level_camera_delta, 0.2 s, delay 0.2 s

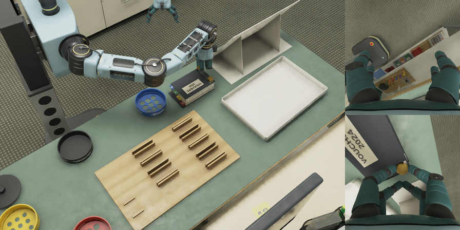R 139 1219 1139, 0 100 0, -18 0 98, 19, tips 19 -17 130, 19 17 131, -19 6 126, -19 -6 126. L -52 1191 1443, -1 100 1, 100 1 1, 112, tips 19 72 127, 19 -72 127, -19 -72 127, -19 73 127. Base. Camera 1297, 0 81 58, 100 0 0

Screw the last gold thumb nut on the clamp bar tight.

R493500482500619500485t500516493i500478490m500491495r500509495 L499500500t500501500i500500500m500500500r500500500 B500500500
